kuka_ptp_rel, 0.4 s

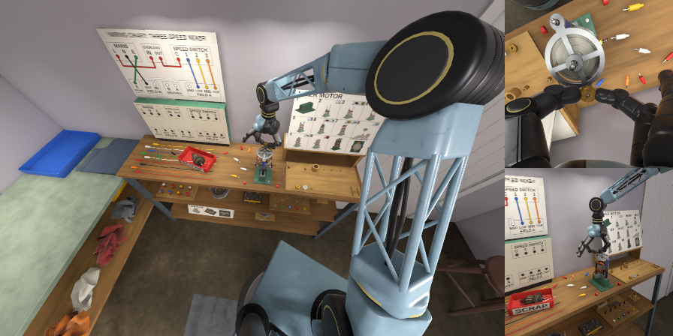R joints -27 34 26 95 -17 55 -31, 552 499 185, -1 0 -100, -1 100 0, 18, tips 0 -23 157, 30 109 168, 0 18 159, -30 108 169. Torso joints 532. Camera 14 242 807, 50 31 -81, 53 -85 0

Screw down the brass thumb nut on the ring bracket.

PTP_REL {A1 -4.07, A2 -0.96, A3 -5.85, A4 0.03, A5 3.90, A6 -0.74, A7 22.18}
GRIP(3.9)
SET_thumb({thumb_x 0.0, thumb_y -3.5, thumb_z 1.5})
SET_index({index_x 0.0, index_y -3.8, index_z 2.3})
SET_middle({middle_x 0.0, middle_y 4.5, middle_z 1.9})
SET_ring({ring_x 0.0, ring_y -1.6, ring_z 1.0})
